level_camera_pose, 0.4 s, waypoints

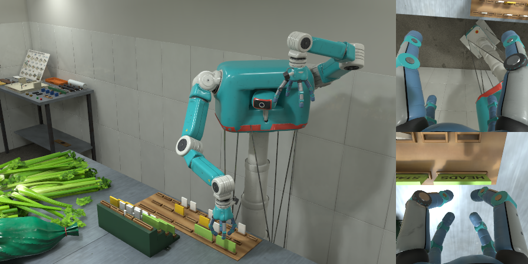R 105 972 1407, 2 100 -1, 8 -1 -100, 38, tips 0 -25 123, 26 0 123, 0 26 123, -25 0 123. L 365 442 1504, 0 100 0, -99 0 -14, 126, tips 0 73 123, 73 0 123, 0 -73 123, -73 0 123. Base. Camera 1063, 0 36 93, 100 -1 0
R526743602502600499508499400038t500500500i500500500m500500500r500500500 L591611626500600500401500486126t500500500i500500500m500500500r500500500 B500500500

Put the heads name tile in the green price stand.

R530754606502600499508499400022t500509500i493500500m500492500r507500500
